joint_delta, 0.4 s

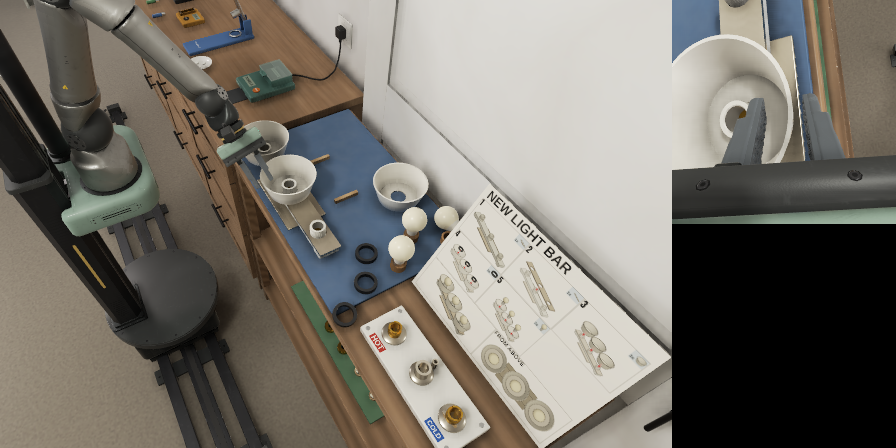R joints 40 9 12 137 -88 27 -33, 379 -295 104, 23 -61 -76, -96 1 -29, 28. Torso joints 472. Base. Camera 150 -1098 953, 30 55 -78, 88 -47 1

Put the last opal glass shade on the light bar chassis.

R513514522410633503327500
